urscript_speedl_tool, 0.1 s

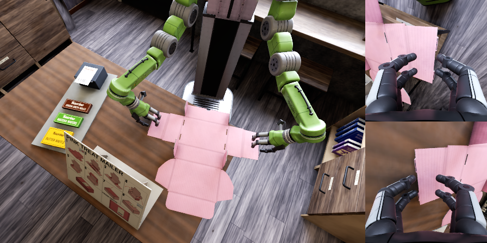R -125 853 435, 44 89 -10, 87 -45 -20, 40, tips 19 -28 147, 18 28 147, -18 28 146, -18 -28 147. L 390 853 317, -44 89 10, 87 45 -20, 40, tips 18 28 147, 18 -27 147, -18 -27 147, -18 28 147. Base. Camera 880, 3 89 46, 100 -3 0

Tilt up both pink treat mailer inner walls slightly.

speedl(in_tool([-0.001, 0.031, 0.019, 0.00, 0.00, 0.00]), a=5) # right
rq_move(173) # right
set_thumb([0.000, 0.000, 0.000]) # right
set_index([0.000, 0.000, 0.000]) # right
set_middle([0.000, 0.000, 0.000]) # right
set_ring([0.000, 0.000, 0.000]) # right
speedl(in_tool([-0.007, -0.031, 0.010, 0.00, 0.00, 0.00]), a=5) # left
rq_move(174) # left
set_thumb([0.000, 0.000, 0.000]) # left
set_index([0.000, 0.000, 0.000]) # left
set_middle([0.000, 0.000, 0.000]) # left
set_ring([0.000, 0.000, 0.000]) # left
set_base([0.000, 0.000, 0.00])
